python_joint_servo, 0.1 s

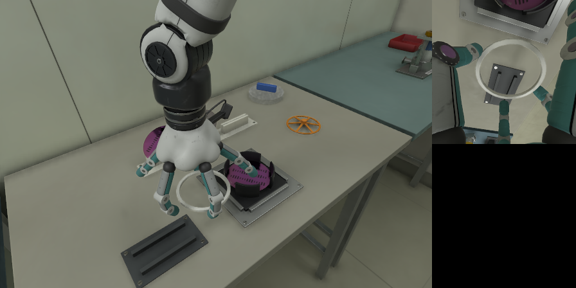R joints -33 45 104 1 31 -112, 497 290 86, 0 1 -100, -82 58 0, 98, tips 0 -59 147, 107 -34 134, 34 48 147, -31 43 147, -107 -35 135. Torso joints 823. Base. Camera 199 421 440, 67 -41 -62, -54 -84 -4
arm.servo_j([-0.581, 0.781, 1.810, 0.009, 0.543, -1.953])
arm.gripper.move(0.098)
arm.move_thumb(0.000, -0.059, 0.147)
arm.move_index(0.107, -0.034, 0.134)
arm.move_middle(0.034, 0.048, 0.147)
arm.move_ring(-0.031, 0.043, 0.147)
arm.move_little(-0.107, -0.035, 0.135)
torso.move(0.823)
base.move(0.000, 0.000, 0.000)

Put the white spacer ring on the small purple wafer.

arm.servo_j([-0.491, 0.744, 1.883, 0.003, 0.510, -2.178])
arm.gripper.move(0.095)
arm.move_thumb(0.000, -0.057, 0.147)
arm.move_index(0.109, -0.035, 0.132)
arm.move_middle(0.033, 0.044, 0.147)
arm.move_ring(-0.032, 0.044, 0.147)
arm.move_little(-0.111, -0.036, 0.131)
